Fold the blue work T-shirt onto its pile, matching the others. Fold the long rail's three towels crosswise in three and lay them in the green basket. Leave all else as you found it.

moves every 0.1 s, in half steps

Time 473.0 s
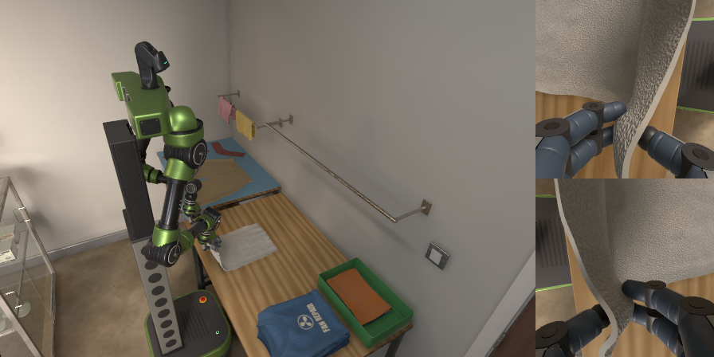C532 R443794544523592530582465546000t500496641i512506644m488506644e414714458 L418794589537593503418534454000t500503640i512493644m488493644e330715613

hold
R500500500
hold
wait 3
R503502503 L503502500
hold
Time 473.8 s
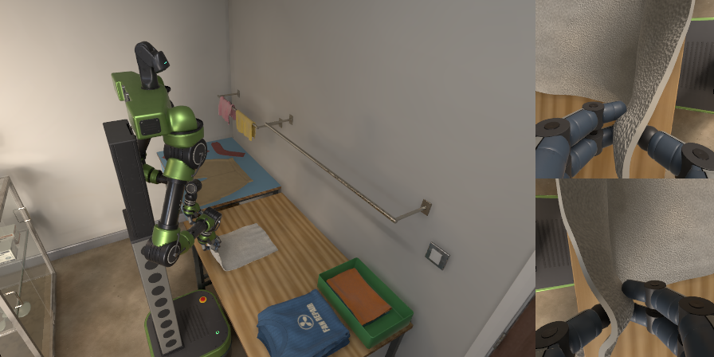C532 R443795544522593530582466546000t500496641i512506644m488506644e414714459 L418794589537593503418534454000t500503640i512493644m488493644e330715613

hold
L501500501
hold
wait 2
R507506502499500501500 L506508503499500501500
R513514502497500503500 L513516505498500504500
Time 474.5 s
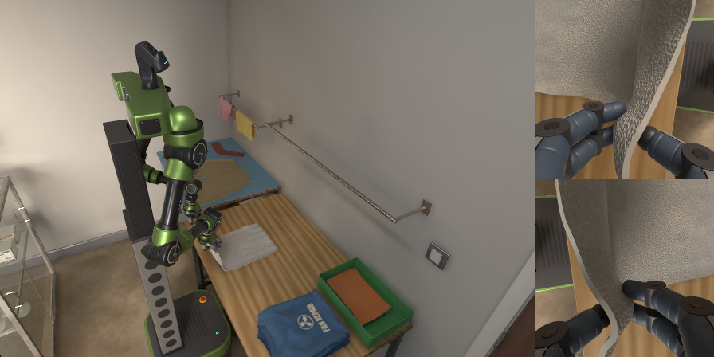C532 R443795544522593530582466546000t500496641i512506644m488506644e414714459 L418795589537593503418534454000t500503640i512493644m488493644e331715612

R521526505494500505500 L519526509498500507500
R529532508493502507500 L526534511498500510500
R536540513492502510500 L532540517495498513500
R539542516491502511500 L536544519494498514500
R540544517490500512500 L537544523494500514500
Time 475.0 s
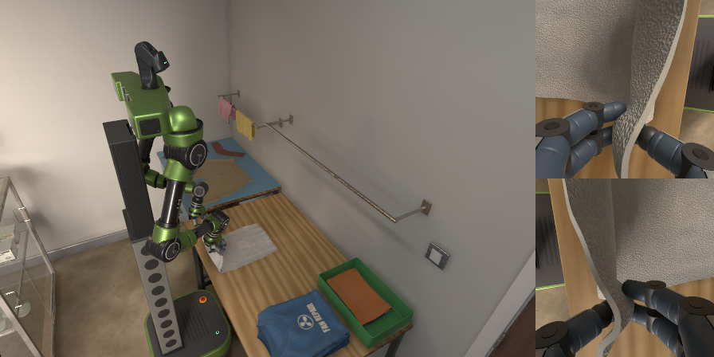C532 R449802546517595526584473547000t500496641i512506644m488506644e411719470 L424802592530595500416527453000t500503640i512493644m488493644e339720605

R542544519491500514500 L537544523494500514500
R541542522491500514500 L538544524494500514500
R541542522491500514500 L538542524492500515500
R541542522491500514500 L538542524492500515500i500522488
R541542522491500514500 L537542523492500515500
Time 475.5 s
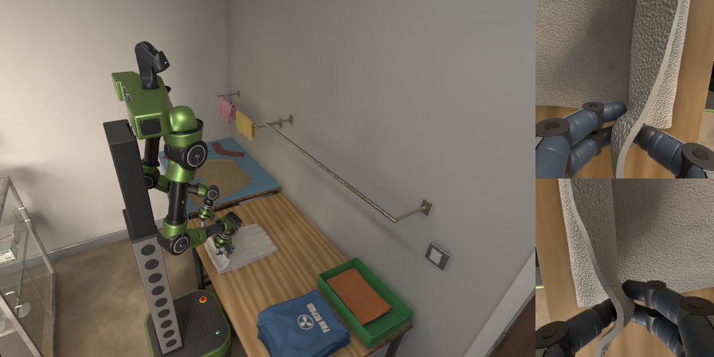C532 R457811550508598520586483548000t500496641i512506644m488506644e416726486 L431811596521598496414516452000t500503640i512493644m488493644e355726600

R541542522491500517500 L537542523491500517500
R541544522491500517500 L539544522491500517500
R541544522489500518500 L537544523489500518500
R539544522489500518500 L536546522489500518500
R534544520488500519500 L532544520489500521500m500521489
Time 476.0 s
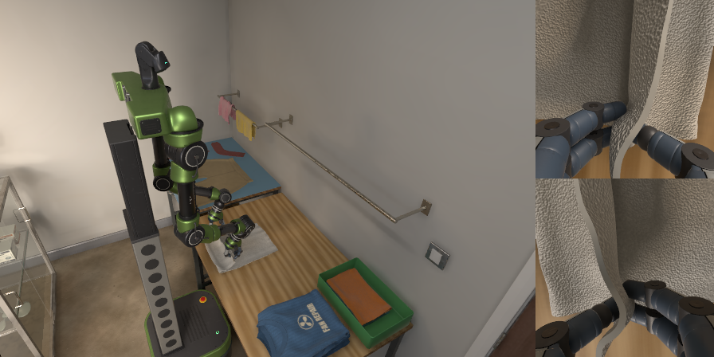C532 R466821555494599512587499549000t500496641i512506644m488506644e429729502 L439821601508599488412501452000t500503640i512493644m488493644e374729601

R530542516488500519500 L526540517491500519500
R525536513489500518500 L521534514491500517500
R518528508492500515500 L514528509492500515500
R510516505 L507518505
hold
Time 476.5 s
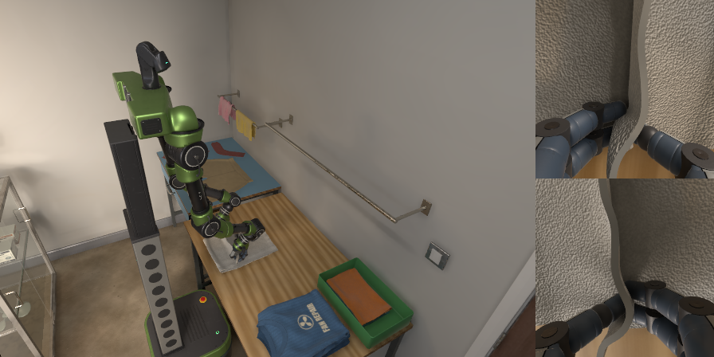C532 R471829557482598506587513548000t500496641i512506644m488506644e443729515 L444829604495598481413487452000t500503640i512493644m488493645e392729605

hold
hold
hold
hold
hold
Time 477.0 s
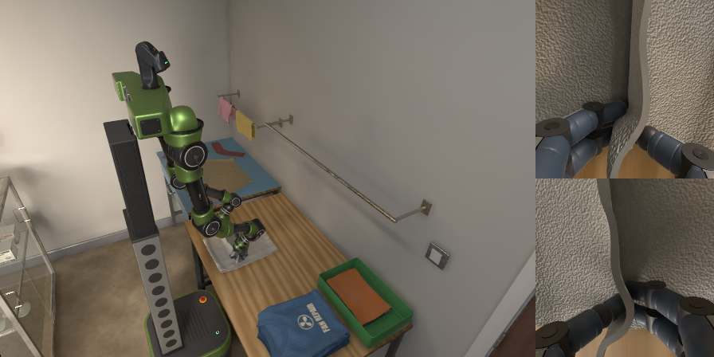C532 R471829557482598506587513548000t500496641i512506644m488506644e443728515 L444829604495598481413486452000t500503640i512493644m488493645e392728606

hold
R501500501t500523485m500480489 L501498501t500479487
R504498502501500499500t500516491i500486493m500486493 L506498503500500497500t500486493i500515493m500514493
R506498503502500496500t500500499i500499499m500499499 L507498505502500496500t500501501i500502499m500501499
R508498503t500489504i500508502m500508502 L507498505t500513505i500492502m500492502
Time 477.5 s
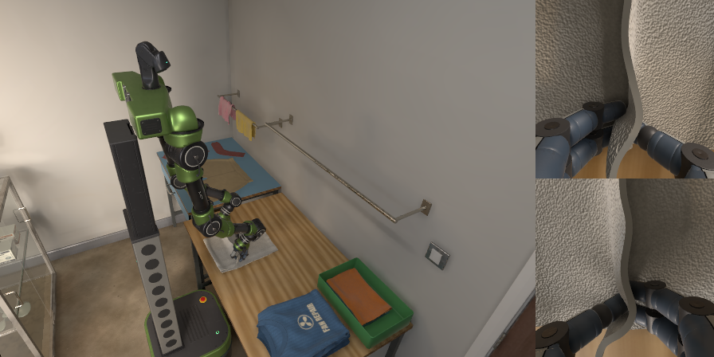C532 R472829558482598506587513548000t500496641i512506644m488506644e444728515 L444829604495598481413487452000t500503640i512493645m488493645e393728606

R507498505502500496500t500483504i500513502m500513502 L507498505502500496500t500518505i500488502m500488502
R510498505t500485504i500511502m500511502 L507498505502500496500t500516505i500491501
R507498505503500497500t500488502i500511501m500510501 L510500505t500512502i500491501m500490501
R508498503502500496500t500495501i500505501m500505501 L507500505503500497500t500504500i500496500m500495500
R507498505502500496500t500495500i500506500m500506500 L510498505503500497500t500505500i500494500m500494500
